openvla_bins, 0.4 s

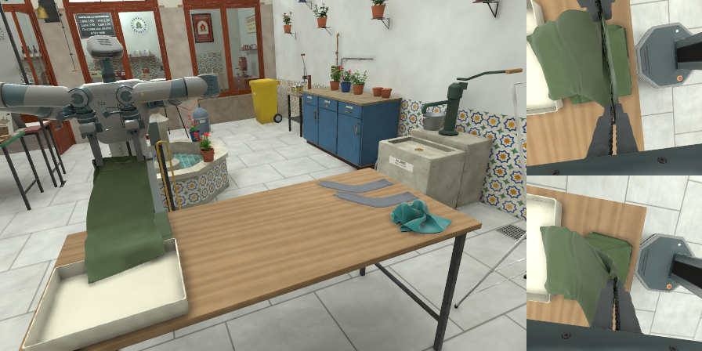R -661 -55 1241, 6 91 41, -36 -36 86, 5. L -516 -76 1288, 6 91 41, -36 -36 86, 6. Base. Camera 728, -7 -92 -39

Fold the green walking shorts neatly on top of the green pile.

121 123 148 138 126 132 0 120 123 148 137 126 132 13 128 128 128
